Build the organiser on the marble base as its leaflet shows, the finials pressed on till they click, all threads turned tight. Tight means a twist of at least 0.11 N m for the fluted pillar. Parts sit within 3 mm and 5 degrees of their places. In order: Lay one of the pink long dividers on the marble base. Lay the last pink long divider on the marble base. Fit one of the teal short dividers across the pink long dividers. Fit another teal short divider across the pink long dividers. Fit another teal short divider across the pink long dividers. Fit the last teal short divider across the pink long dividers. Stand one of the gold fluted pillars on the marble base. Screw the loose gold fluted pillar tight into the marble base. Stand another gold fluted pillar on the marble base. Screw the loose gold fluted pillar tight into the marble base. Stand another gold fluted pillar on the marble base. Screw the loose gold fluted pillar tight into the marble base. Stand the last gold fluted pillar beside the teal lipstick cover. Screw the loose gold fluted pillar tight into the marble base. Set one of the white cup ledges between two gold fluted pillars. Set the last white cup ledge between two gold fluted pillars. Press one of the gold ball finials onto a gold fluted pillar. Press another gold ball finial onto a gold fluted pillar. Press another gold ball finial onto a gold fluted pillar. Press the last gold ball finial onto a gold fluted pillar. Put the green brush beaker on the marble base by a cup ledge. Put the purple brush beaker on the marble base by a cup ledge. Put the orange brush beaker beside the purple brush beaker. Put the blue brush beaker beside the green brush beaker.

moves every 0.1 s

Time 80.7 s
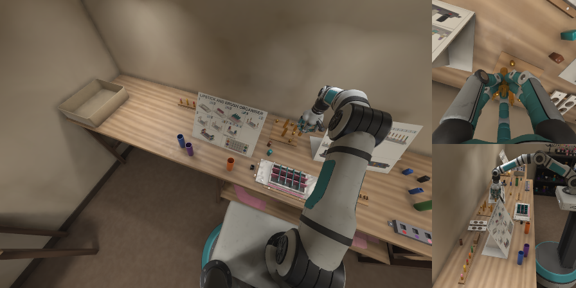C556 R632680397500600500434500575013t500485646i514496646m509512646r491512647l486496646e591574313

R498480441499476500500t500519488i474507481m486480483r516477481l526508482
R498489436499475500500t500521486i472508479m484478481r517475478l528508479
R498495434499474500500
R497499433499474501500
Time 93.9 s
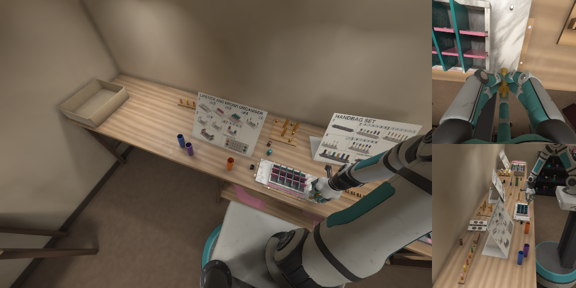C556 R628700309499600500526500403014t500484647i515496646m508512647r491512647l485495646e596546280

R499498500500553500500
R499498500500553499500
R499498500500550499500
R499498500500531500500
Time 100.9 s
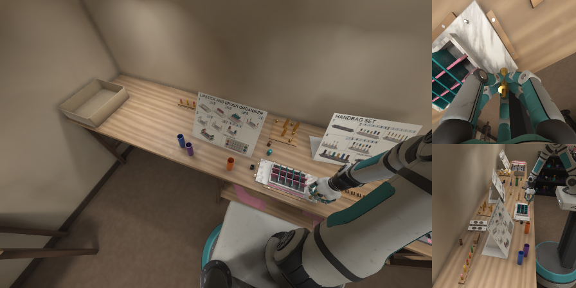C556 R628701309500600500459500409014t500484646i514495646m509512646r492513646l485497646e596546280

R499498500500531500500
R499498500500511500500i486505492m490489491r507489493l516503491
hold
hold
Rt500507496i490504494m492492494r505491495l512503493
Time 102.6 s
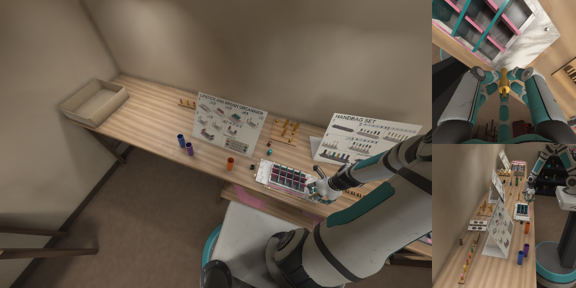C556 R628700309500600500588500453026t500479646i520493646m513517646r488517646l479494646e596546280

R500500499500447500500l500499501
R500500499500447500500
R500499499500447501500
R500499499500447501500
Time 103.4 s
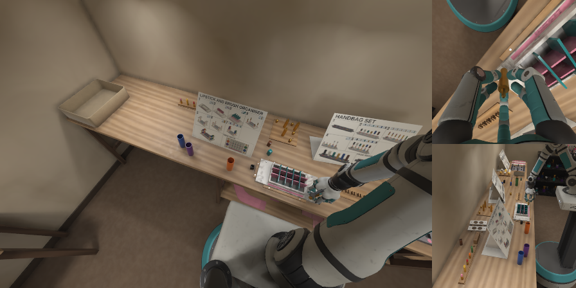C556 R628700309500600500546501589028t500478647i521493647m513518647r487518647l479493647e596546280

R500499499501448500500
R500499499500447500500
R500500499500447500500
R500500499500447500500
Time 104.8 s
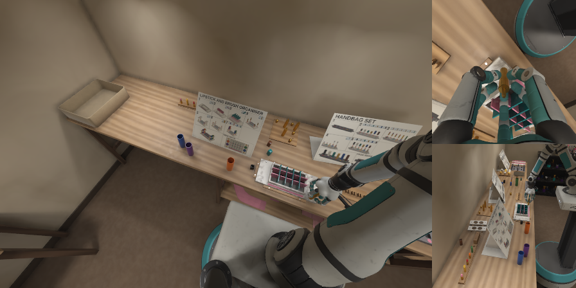C556 R628700309500600500411500546028t500478647i521494647m513518647r487518647l479493647e596546280

Rt500506500i495501500m497496500r503495500l505502500
R499500499500501500500m496495500r503495500l506502500
Rt500506500i495502500m496495500r504495500l506502500
R500500499500502500500t500501499i495502499m496495499r504495499l506502499
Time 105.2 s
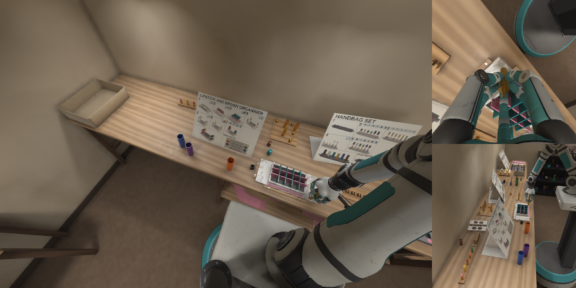C556 R628700309500600500412500547017t500483648i516495647m510513648r490513648l484495648e596546280

R500500499500505500500t500500499r504495499l501500499
R499500499500510500500t500506497i494502497m496494496r504494496l508502496
R499500499500526500500t500513494i485505491m491487490r509487490l517505490
R500500499500543500500t500519490i478508485m486481485r513481484l525507484
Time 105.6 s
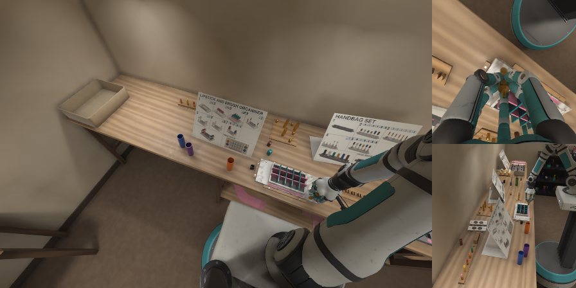C556 R628701309500600500429500571014t500484647i515495647m509511647r492512647l485496647e596546280

R500499499500550500500t500519489i477508484m485481484r514480484l525507483
R499499499500551500500
R499499499500552500500r513480484l525506483
R499499499500552500500
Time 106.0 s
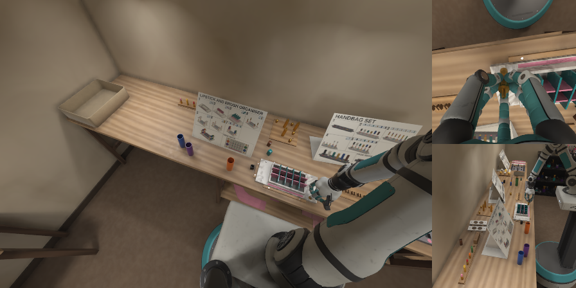C556 R628701309500600500498500600013t500485647i514495646m509511646r492512647l485496647e596546280

R499499499500551500500
R499499499500551500500
R499499499500552500500
R499499499500552500500l525505483
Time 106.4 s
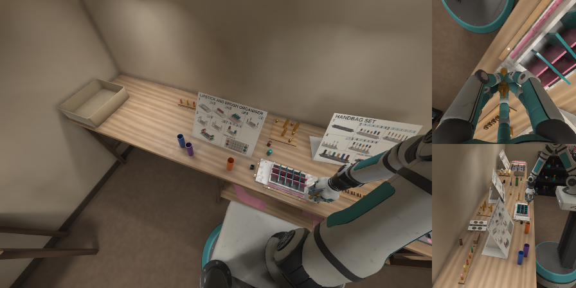C556 R628701309500600500569500573013t500485647i514495646m509512646r492512647l485496647e596546280

R499499499500551500500
R499499499500551500500
R499499499500552500500
R499499499500552500500
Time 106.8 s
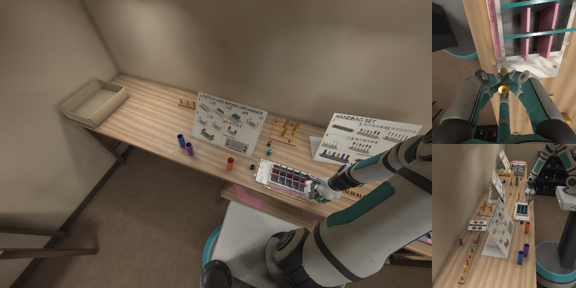C556 R628701309500600500599500514013t500485646i514495646m509512646r492512647l486496647e596546280

R499498500500551500500m485481484r512479484l525504483
R499498500500551500500
R499499500500551500500
R499498500500552500500
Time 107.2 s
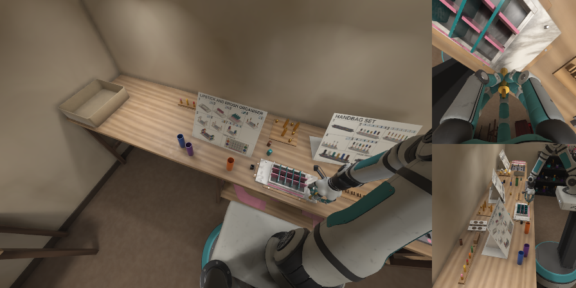C556 R628701309500600500575500434013t500485646i514495646m509512646r492512647l486496647e596546280

R499498500500552500500
R499498500500551500500
R499498500500551499500t500517490i478508485m484482484r511478484l526502484
R499498500500552499500
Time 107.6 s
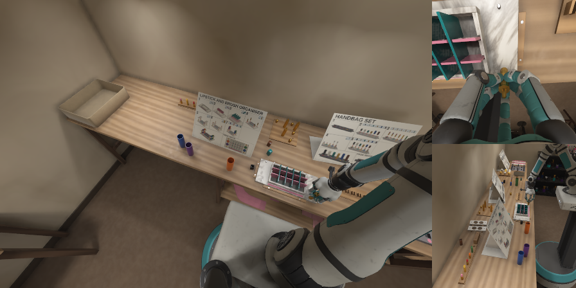C556 R628701309500600499509499400013t500485646i514492646m512510646r495513646l486498646e596546280

R499498500500550500500i478511484m481484484r509477484l525500484
R500498500500533500500i479514485m478486484r506476485l525497485
R500498500500513500500i480517485m476487484r503475485l525493485
Ri481519485m475489485r502474485l526490485
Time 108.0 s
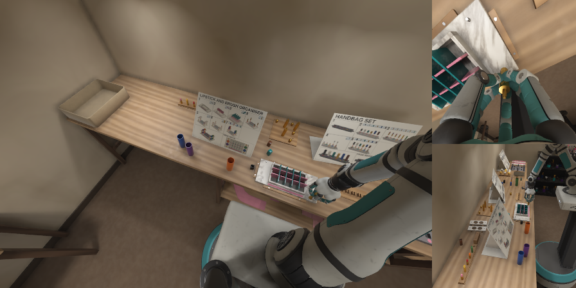C556 R628701309499600500471499404013t500485646i512490646m513507646r498514646l486501646e596546280

Rt501517490i482520485r501473485l526489485
R500498500500502500500t501514492i484515488m480490488r502478488l523492487
R500498500500508500500t500505497i494506496m493496496r501492496l508498496
R500498500500515500500t500499500i500499500m500501500r500501500l499500500
R500498499500519499500i501500500m500501500r499500500
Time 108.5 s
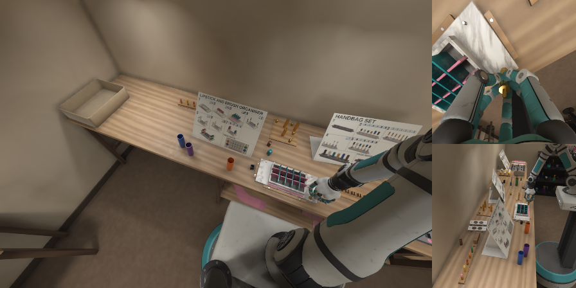C556 R628701309499600500461499408016t500484647i512489646m515507646r499516646l485503646e596546280

R500497499500519499500t500499500r498500500l500498500
R499488499500512500500i501501500m500501500l500498500
R499477499t500498499i502500499m500503499r497501499l499498499
R500473499t500494499i507500499m501507499r493504499l493495499
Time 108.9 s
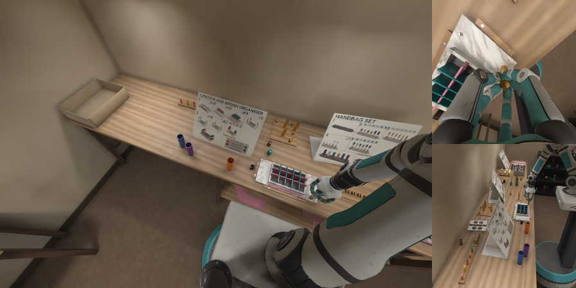C556 R628696309500600500445500417019t500482647i515489646m516509646r496517646l484501646e593543277

R500476499t500492500i510501500m501511500r491505500l492493500
R500485499t500495500i508502501m500509501r492504501l493493501
Ri504502501r495501501l497496501
Rr497500501l499498501
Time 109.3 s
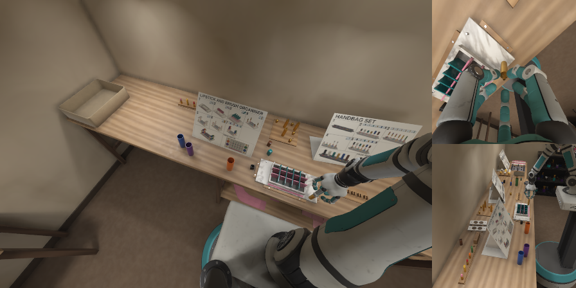C556 R628689309500600500445500417033t500475646i523491646m515519646r487521646l476494646e589540274

Ri500501500l500499500
R500499500i500501500l500499500
R499496505500495500500
R498492513500487500500
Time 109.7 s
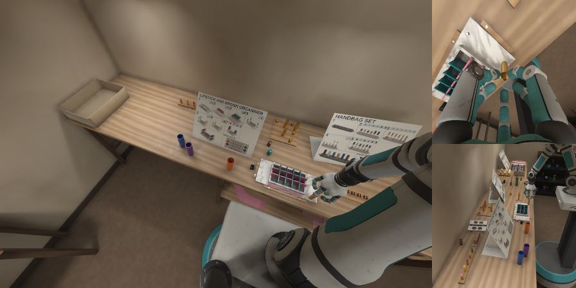C556 R628689310500600499447499415033t500476646i524492646m515520646r486521647l476493646e588540274

R497489526501477500500
R496489538501468500500
R495489547500461500500
R494489553500456500500
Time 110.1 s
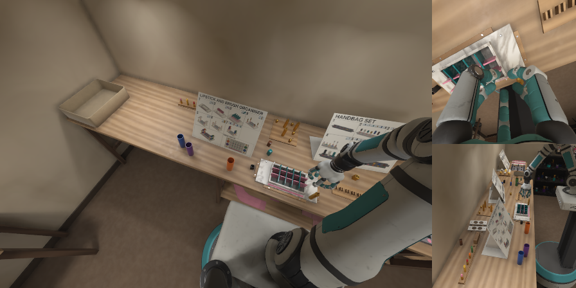C556 R627684325500600500489500401033t500476646i524492646m515520646r486521647l476493646e586541279

R494490555500455501500
R494490555501455501500
R494490555501455501500
R494489555501454500500
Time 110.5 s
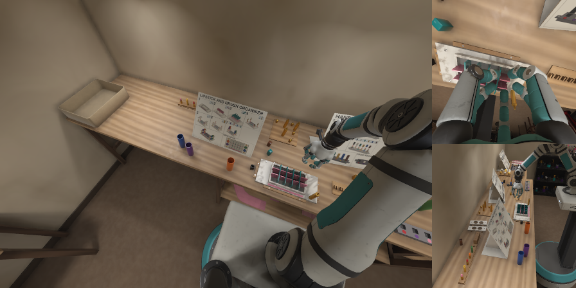C556 R624680350500600499555499416033t500476646i524492646m515520646r486521647l476493647e585546289

R494489555501454500500
R494490554501455501500
R494490554501455501500
R494490555501454500500
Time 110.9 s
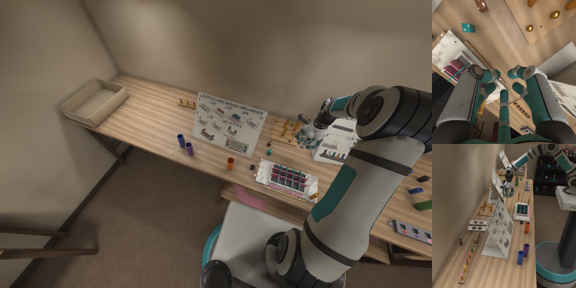C556 R621676374500600499595500470033t500476646i524492646m515520646r486520647l476493647e584554300

R494490555501454500500
R494490555501455500500
R494490555501455500500
R495492554501455500500
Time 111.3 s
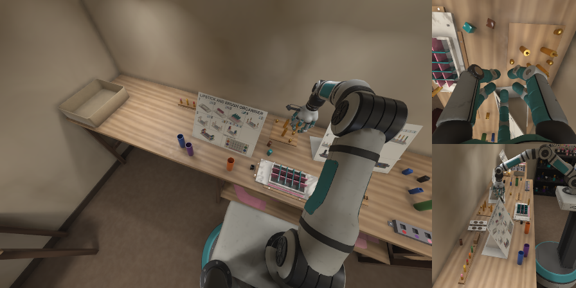C556 R618672398500600499593500537033t500476646i524492646m515520646r486520647l476493647e584567312

R496500547501460500500
R496507537501467501500
R498512522501478500500
R499513508501489500500
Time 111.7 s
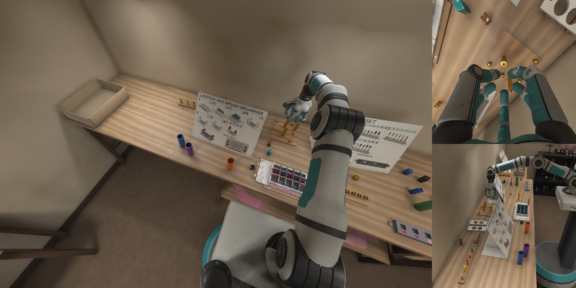C556 R616675414500600499564501577033t500476646i524492646m515520646r486520647l476493646e584584322

R500508501501495500500
hold
R501499499
hold
hold
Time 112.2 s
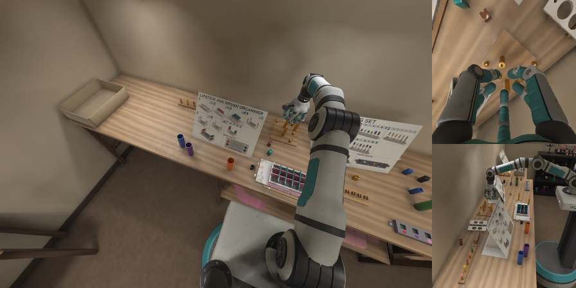C556 R616677415500600500561500580033t500476646i524492646m515520646r486520647l476493647e584586322

R501511497
R500523496
R500534495
R500539495
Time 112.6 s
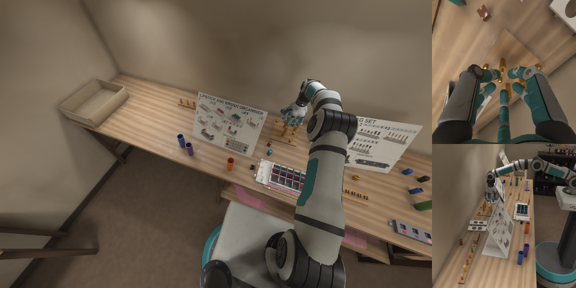C556 R616686414500600500561500579033t500476646i524492646m515520646r486520647l476493647e584589324

R501536496
R501528498
R500521499
R500517499
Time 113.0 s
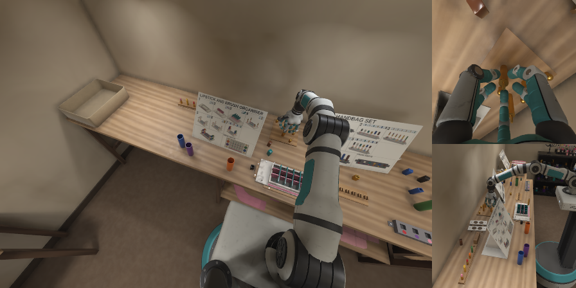C556 R616700414500600500561500579033t500476646i524492646m515520646r486520647l476493647e585596325

R500509498
hold
hold
hold
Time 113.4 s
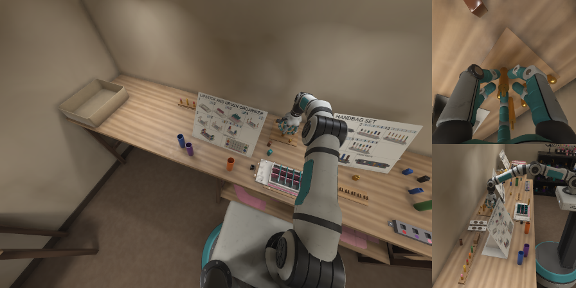C556 R616702414500600500561500579033t500476646i524492646m515520646r486520647l476493647e585597326

Rt500501500i499501500m499500500r501498500l502500500
Rt500504500i496502500m497497500r503496500l505501500
Rr503495500
Rt500504500i495501500m497497500r503495500l505502500
Rt500504501i495501500m497496500r503495500l505502500
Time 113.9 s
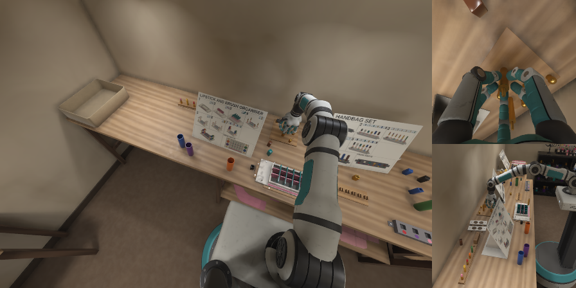C556 R616702414500600500561500579023t500480646i519494647m512517646r489515647l482494647e585597326

Rt500504501i495501500r503495500l505502500
Rt500505500i495502500m497496500r503495500l505502500
Rt500506500i495502500m497496500l505502500
Rt500501499i500500499m497496500r501499499l500500499
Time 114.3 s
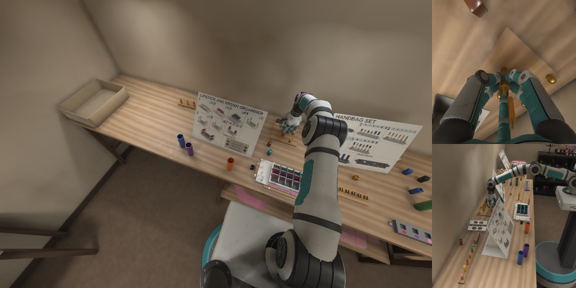C556 R616702414500600500561500579016t500484648i516495648m510514647r491513648l485495648e585597326

Rt500505497i492502496m496495497r506492495l508502496
Rt500513492i481506488m490486489r513483487l519506488
Rt500521487i473509481m485478481r518476479l528509480
R500497499t500522486i471510479m484477480r518475478l529510479
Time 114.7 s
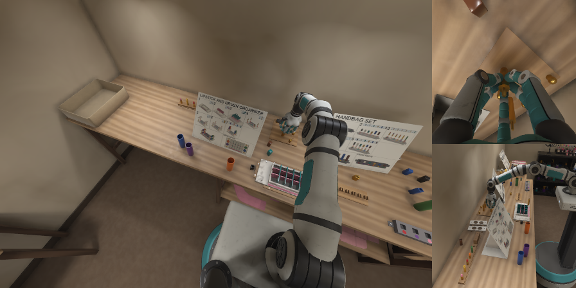C556 R616702414500600500561500579013t500485646i515495646m509512646r492512647l486496646e585598326

R500488499l528509479
R500478498500498500500
R499470496500489500500
R497465493500477500500r517475478
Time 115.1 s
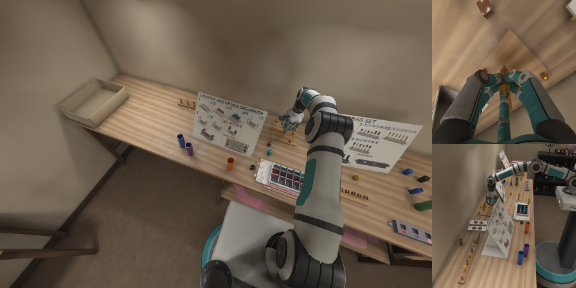C556 R616693413500600500551500586013t500485646i515495646m509512646r492512647l487496646e585592324

R492462485500466500500
R486462475500460500500
R481467467500457500500
R478475462500457500500
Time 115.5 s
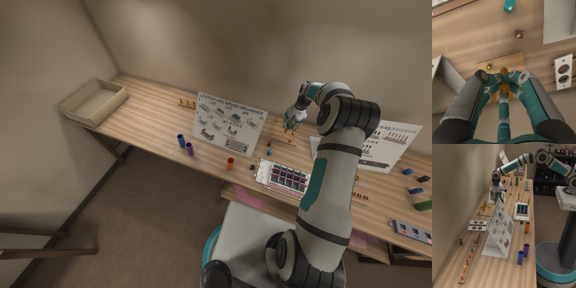C556 R609678402500600501493499600013t500485646i515495646m509512646r492511647l487496646e581572317

R476484459499457500500
R475491457499456501500
R475496457499456501500
R475498456500457500500
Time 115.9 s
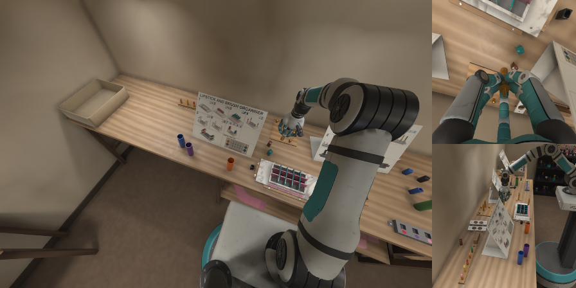C556 R598675384500600500434500575013t500485646i515495646m509512646r492511647l487496646e575555305

R474499456500457500500
R474499456499456500500
R474499457499456500500
R475499456499457500500
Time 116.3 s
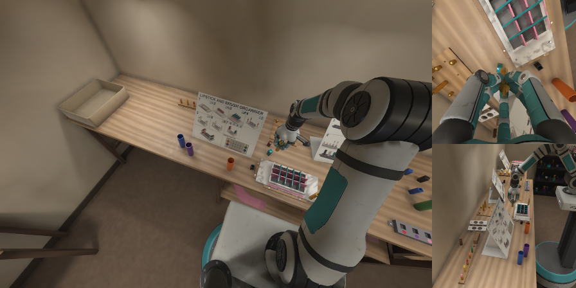C556 R588675368500600500404500527013t500485646i515495646m509512646r492511647l487496646e569544294

R475499456500457501500
R475499456500456501500
R475501457499456500500
R475506457499456500500
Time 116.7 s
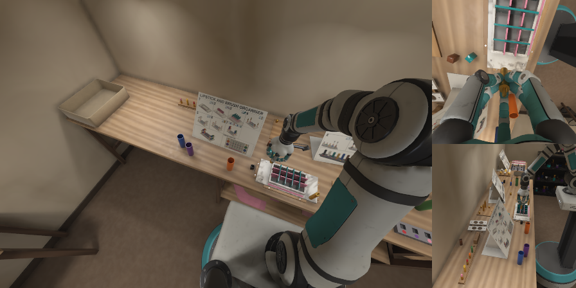C556 R576676347500600500410500455013t500485646i515495646m509512646r492511647l487496646e564537282

R476515460500457500500
R479523464500458501500
R485528474499461501500m484477480r516475479l528508480
R492530484500467500500
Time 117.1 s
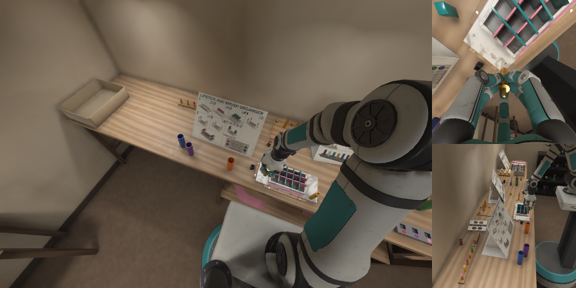C556 R568687334500600500452500412013t500485646i515495646m509512646r492511647l487496646e561536281

R497525492500480500500
R499518496500491500500
R501508499
R501502499
